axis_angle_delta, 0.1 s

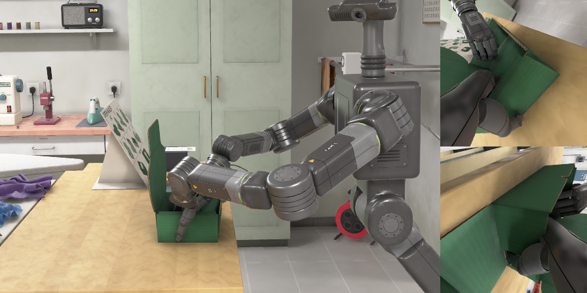R 500 -142 22, 72 -11 -68, -5 98 -21, 0, tips 13 43 123, 21 57 125, 4 54 124, -12 50 121, -27 53 109. L 506 88 20, 27 -10 -96, 19 98 -5, 19, tips 14 -31 123, 21 -65 124, 4 -65 125, -13 -63 121, -27 -66 110. Base. Camera 436 1831 581, -2 -98 -19, -100 2 -1

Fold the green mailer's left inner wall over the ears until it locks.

right position: 0.2 -0.2 -0.8; rotation: -0.56 0.83 -0.02 0.8; thumb: 0.2 1.9 -0.8; index: 0.0 -1.4 -0.6; middle: 0.0 -0.4 -0.2; ring: 0.0 -0.1 -0.1; little: -0.1 -0.1 0.0
left position: 0.1 -0.2 -0.2; rotation: 0.44 0.77 -0.47 7.2; gripper: 0.1; thumb: 0.0 -1.1 -0.3; index: 0.0 0.5 -0.2; middle: 0.0 0.2 -0.1; ring: 0.0 0.0 0.0; little: 0.0 0.0 0.0
base: 0.0 0.0 0.0
